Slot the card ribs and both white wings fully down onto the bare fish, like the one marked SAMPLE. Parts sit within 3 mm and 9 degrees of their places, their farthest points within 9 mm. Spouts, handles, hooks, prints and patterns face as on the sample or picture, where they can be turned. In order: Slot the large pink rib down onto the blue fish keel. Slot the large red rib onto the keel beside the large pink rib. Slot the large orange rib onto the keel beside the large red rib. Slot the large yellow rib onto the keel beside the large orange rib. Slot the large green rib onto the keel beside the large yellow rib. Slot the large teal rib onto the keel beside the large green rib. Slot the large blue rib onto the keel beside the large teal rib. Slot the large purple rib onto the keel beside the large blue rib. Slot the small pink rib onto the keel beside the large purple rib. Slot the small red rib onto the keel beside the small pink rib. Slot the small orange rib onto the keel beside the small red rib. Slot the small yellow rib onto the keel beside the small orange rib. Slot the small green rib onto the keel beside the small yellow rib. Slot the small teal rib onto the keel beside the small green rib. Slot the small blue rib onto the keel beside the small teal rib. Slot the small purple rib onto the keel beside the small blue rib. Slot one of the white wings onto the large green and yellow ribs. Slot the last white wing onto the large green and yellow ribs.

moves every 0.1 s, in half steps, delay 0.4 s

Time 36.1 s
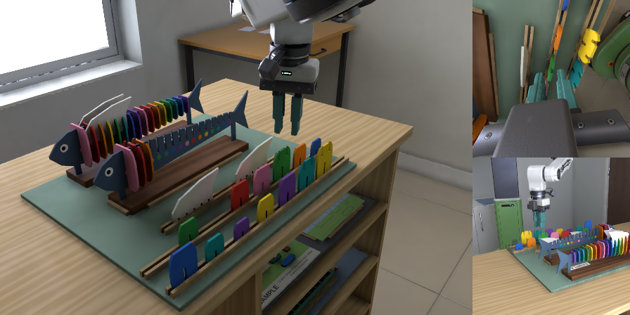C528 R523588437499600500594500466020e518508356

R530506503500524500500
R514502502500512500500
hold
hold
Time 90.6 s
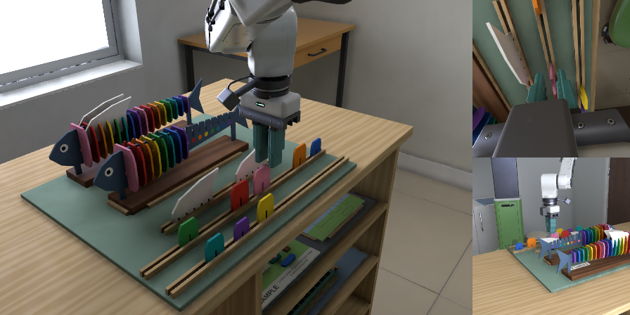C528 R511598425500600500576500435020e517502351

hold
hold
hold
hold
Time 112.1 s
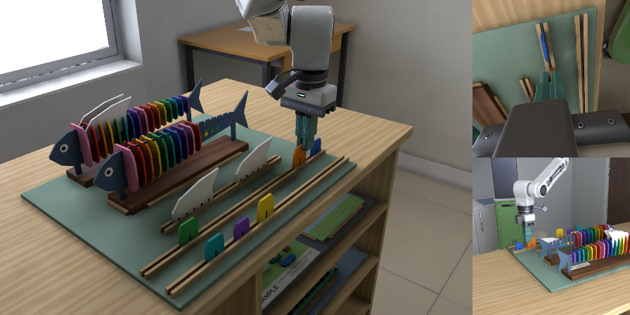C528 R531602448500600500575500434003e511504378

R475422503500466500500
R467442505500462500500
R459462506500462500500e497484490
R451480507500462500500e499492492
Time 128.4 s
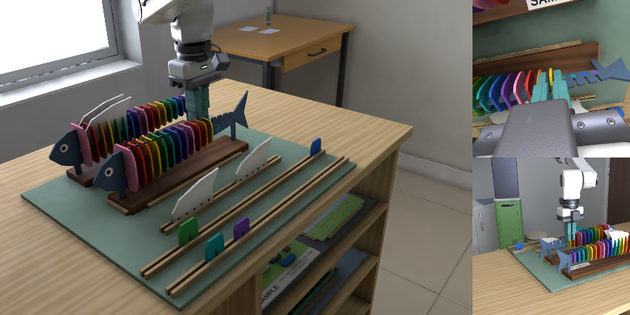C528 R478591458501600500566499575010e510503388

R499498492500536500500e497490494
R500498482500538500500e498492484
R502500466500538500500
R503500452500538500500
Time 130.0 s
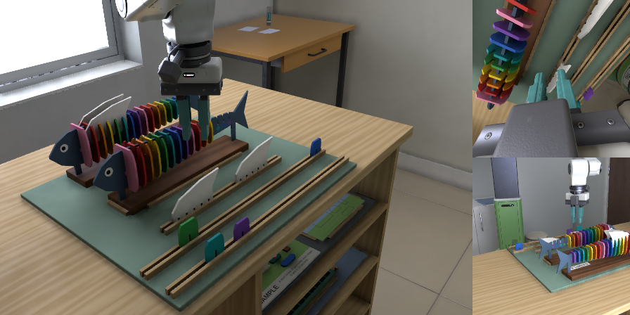C528 R480583421500600500599500490020e514493352

R503548436500538500500
R502552446500536500500
R502544462500530500500
R503528476500524500500
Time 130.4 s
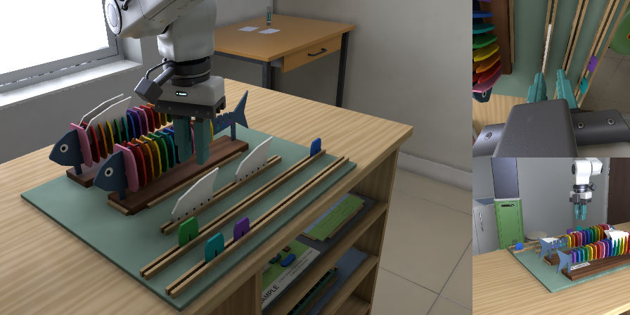C528 R480585403500600500592500462020e520491340

R501514490500514500500
R500504498
hold
hold
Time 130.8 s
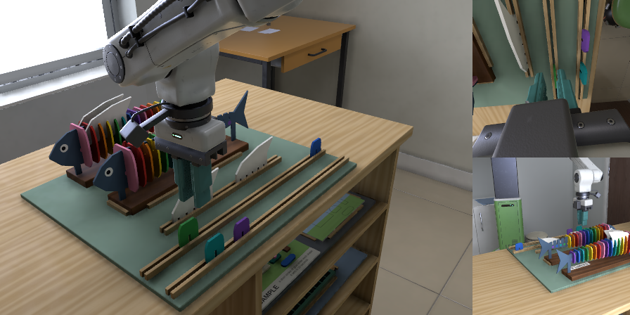C528 R481596391500600500579500439020e525496334

hold
R500508500
R500518500
R502524500
R500524498500500500480e497510510
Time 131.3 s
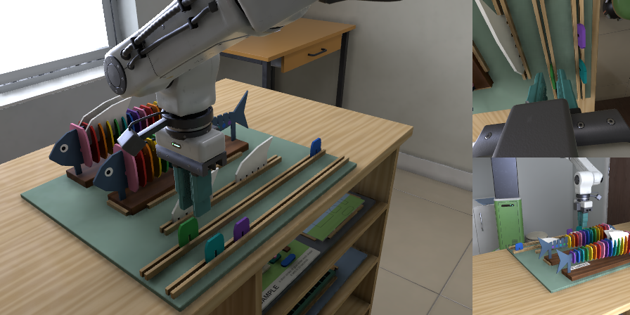C528 R481597390500600500576500434020e526497334

R500518500
R500510500
R502506500
hold
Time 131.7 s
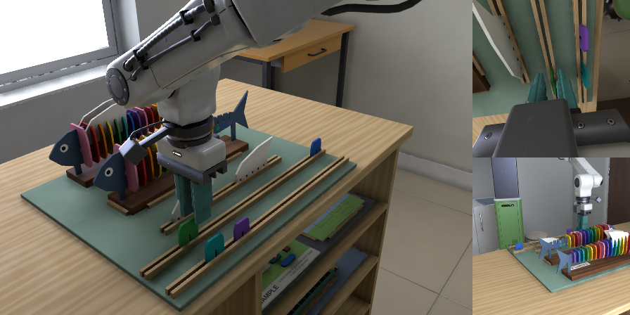C528 R481601390500600500576500435020e526499335

hold
hold
hold
hold
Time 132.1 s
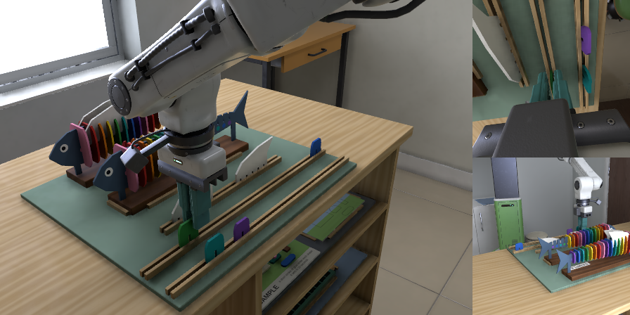C528 R481604390500600500576500435007e525501336

R500484500
R500466500
R500444504500492500500
R501426512500482500500
R500414522500474500500
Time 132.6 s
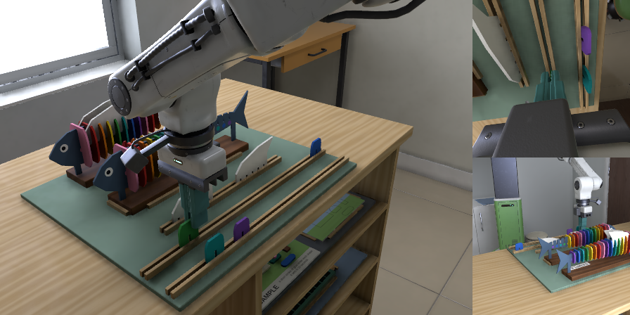C528 R481604390500600500576500435003e525501336

R500414534500468500500e484450502
R501424546500464500500e478458514
R500438556500462500500e475470525
R501464563500462498500e472486537
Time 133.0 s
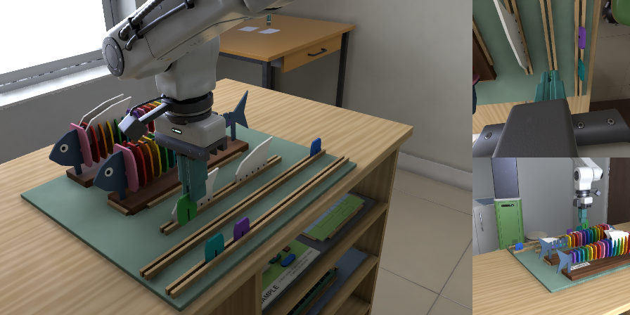C528 R481590392500600500581500442003e525494333

R501484568500462500500e471500545
R500496572500462500500
R500498574500462500500
R500500574500464500500
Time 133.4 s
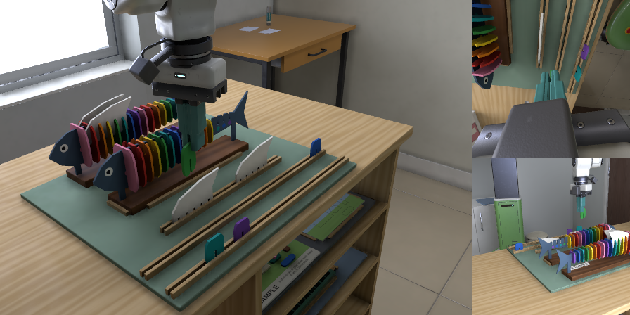C528 R481575402500600500594500466003e521485335

R500500574500464500500
R500500572500462500500e477508562
R500500574502462502500e479506562
R500500574502462502500e483510561
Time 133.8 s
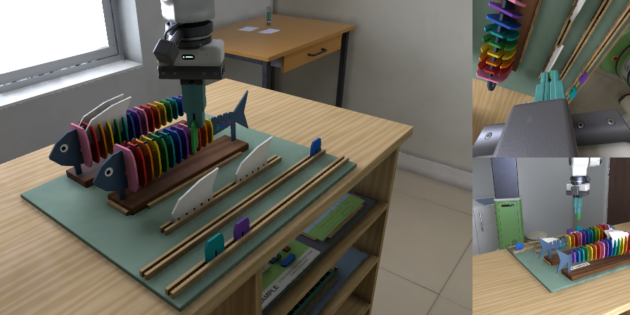C528 R481574418500600500600500494003e515487346

R500500574500462500500e485510565
R500498572500464500500e487508565
R500498570500464500500e489506565
R501500564500462500500
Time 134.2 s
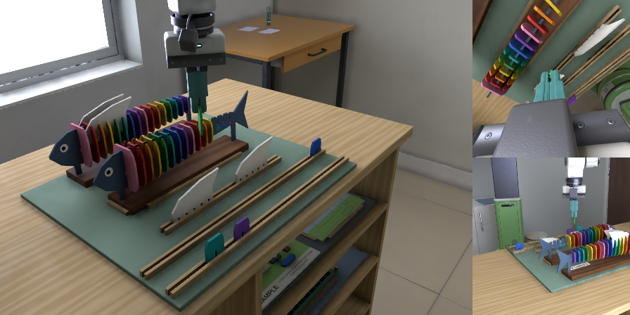C528 R481574434500600500598500522003e510489359

R502500561502462500500
R500504552502464502500
R500510540500464500500
R501514528500470500500
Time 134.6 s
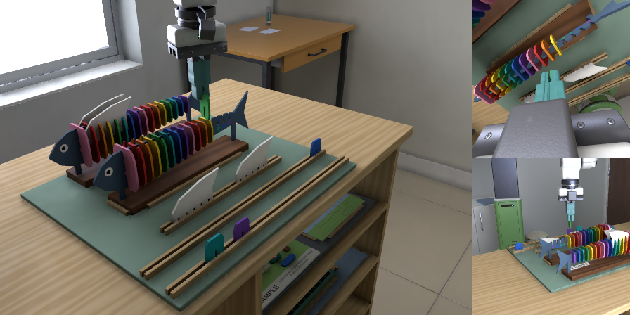C528 R481574450500600500588500548003e507491374

R500514518500476500500
R501510508
R500504502500496500500
hold
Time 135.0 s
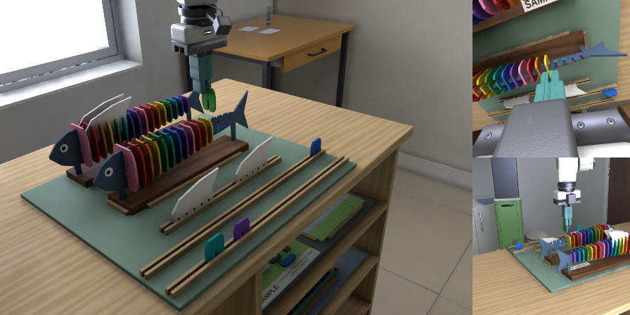C528 R481576460500600500571500570003e507493384

hold
hold
R502506498
R502514498502500500500
R500518500
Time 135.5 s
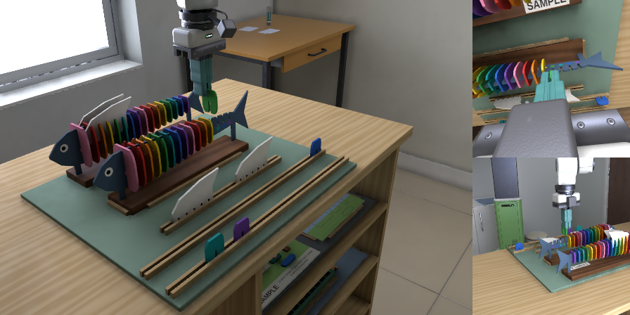C528 R481578462500600500565500576003e507495387

R500520500
R500528500e503508508
R500532500
R500534500
R502536498
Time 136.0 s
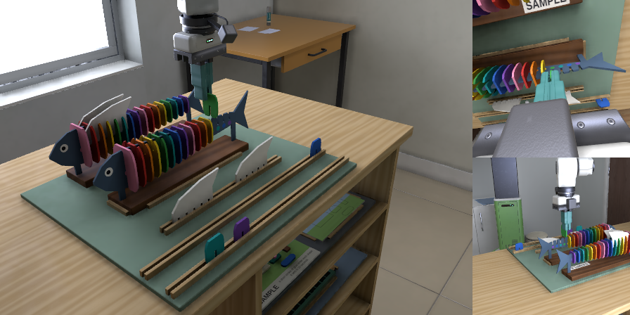C528 R481580461500600501565499576003e508497387

R502534498
R502530498
R500522498
R500516500
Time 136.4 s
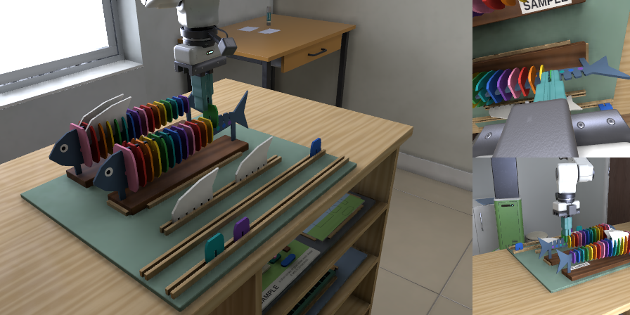C528 R481586462500600501565499576003e508499389

hold
hold
hold
hold
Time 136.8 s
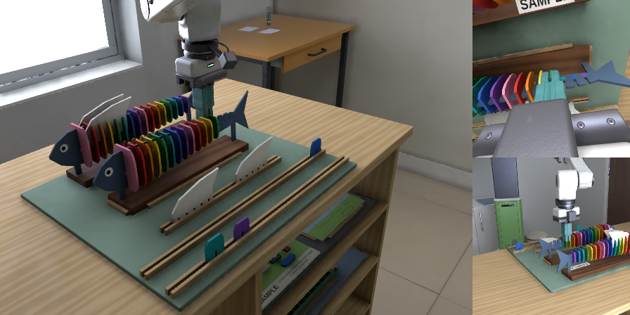C528 R481592462500600501565499576003e510503390

hold
R502504500
R502500500500500500510
R502500500500500500507
hold
R502500500
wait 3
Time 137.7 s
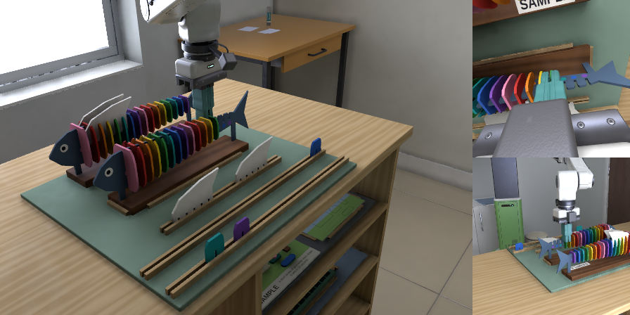C528 R481592462500600500565500576003e510503390

hold
R500484500
R500470500500502500500
R500462500500506500500
R500462500500514500510
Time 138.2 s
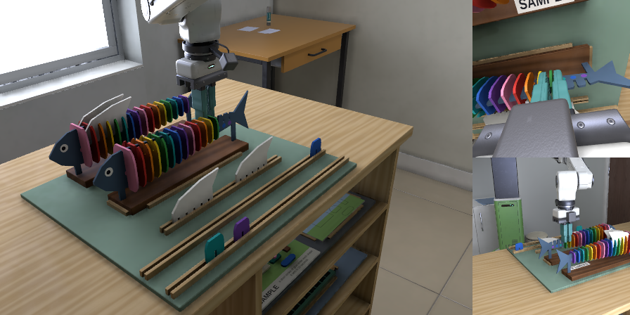C528 R481592462500600501565500576010e510503390

R500472496500524500500e493480489
R501488490500532500500e495484489
R503498476500536500500
R506500460500538500500
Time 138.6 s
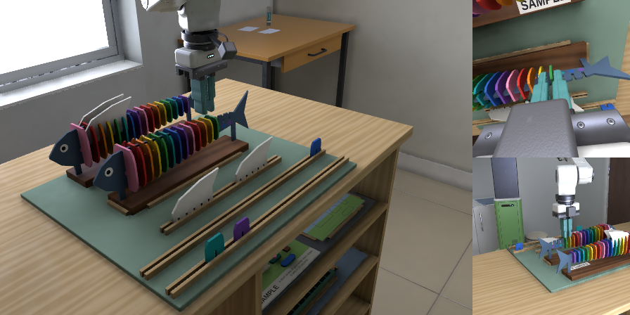C528 R481586462500600501568500573010e509500389

R508500443500538500500
R510500431500538500500
R511500419500538500500e506488426
R511502413500538500500e508484424
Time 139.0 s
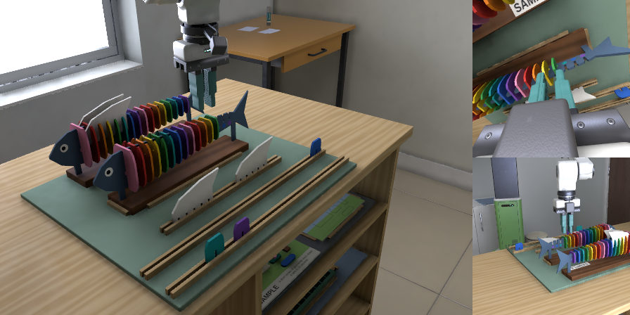C528 R481584458500600501584500555020e508497385

R510506411500538500500
R512512409498538500500
R512516409498538500500
R512520409500536500500
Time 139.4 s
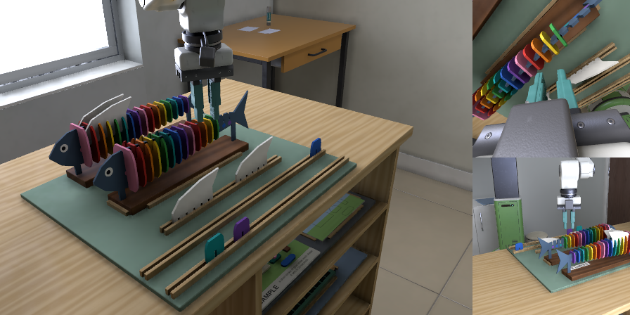C528 R484584442500600501596500529020e509496371

R512522409500536500500e529494433
R512524411500538500500e529490439
R512526411500538500500
R512526411498538498500
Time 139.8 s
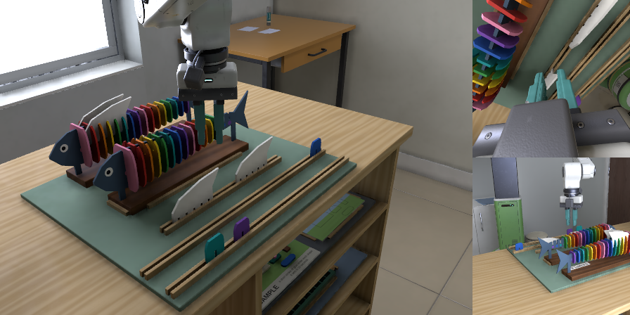C528 R486587422500600500600500500020e513494354

R511524413498538500500
R509522416500538500500
R510520427500538500500
R509516439500536500500
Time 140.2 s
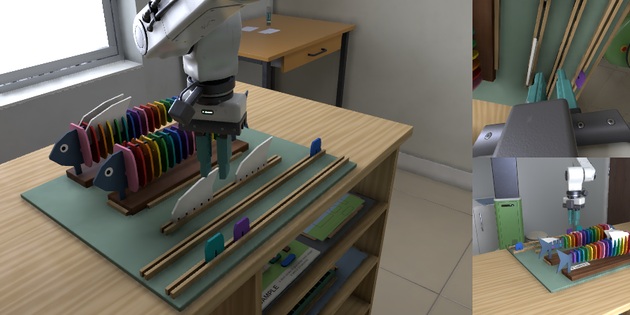C528 R489592403500600501596500472020e520493340

R505510458500530500500e514490479
R503506474500524500500
R501502488500514500500
hold
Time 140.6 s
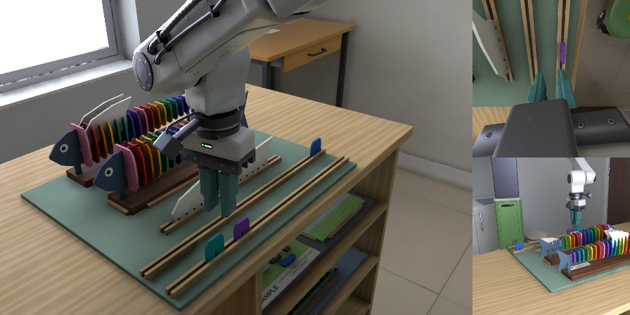C528 R491597386500600500584500446020e528493329

hold
R500500500
hold
hold
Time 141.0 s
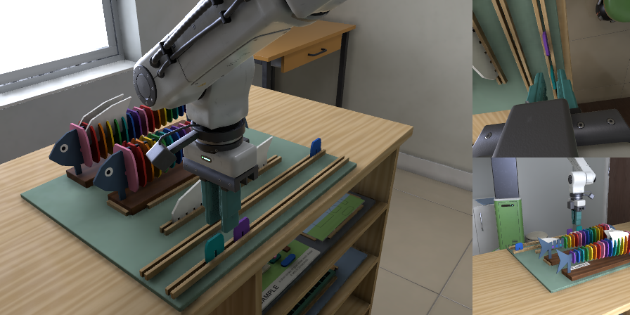C528 R491598381500600500576500435020e531491326

R500510500
R500520500
R502524500
R502522500498500500480
R500518500
R500512500500500500500
R500504500
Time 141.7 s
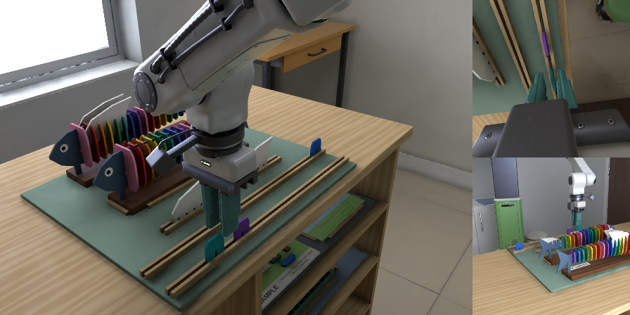C528 R491600381500600500576500435020e531493326

hold
hold
hold
hold
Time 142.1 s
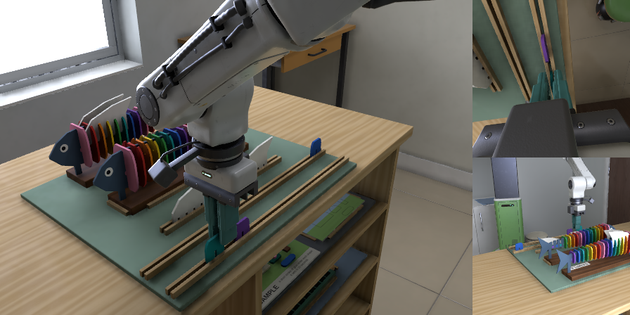C528 R492604381500600500576500435007e530496328

R500484500
R500466500
R499444506500492500500
R500428514500484500500e493452491
R499416528500474500500
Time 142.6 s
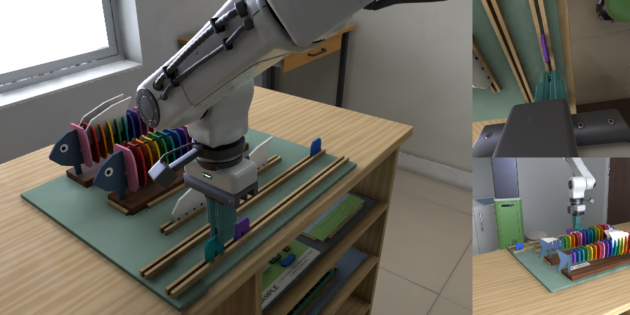C528 R491604381500600500576500435003e530496328

R495414542500466500500
R496424558500464500500
R495438568500462500500
R494464576500462498500e463492544
